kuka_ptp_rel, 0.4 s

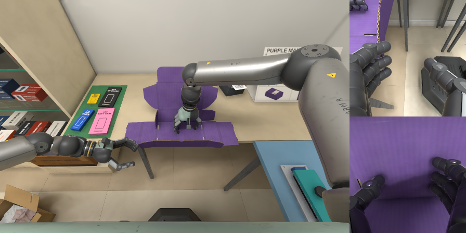R joints 98 15 -113 89 -69 9 72, 538 -59 18, -1 1 -100, -2 100 1, 70, tips 0 -45 145, 23 43 146, 0 43 147, -23 43 147. L joints 44 80 -76 118 -28 31 123, 380 180 34, 4 -89 -46, -100 -1 -8, 49, tips 0 34 145, 23 -33 146, 0 -32 146, -23 -33 146. Torso joints 672. Base. Head 0 50. Camera 127 2 593, 64 0 -77, 0 -100 0

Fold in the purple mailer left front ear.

R: PTP_REL {A1 0.09, A2 0.00, A3 0.06, A4 0.07, A5 -0.08, A6 0.05, A7 0.06}
R: GRIP(73.4)
L: PTP_REL {A1 3.48, A2 -5.96, A3 -3.62, A4 -2.65, A5 3.44, A6 0.19, A7 2.53}
L: GRIP(49.0)
SET_torso({t1 -0.9})
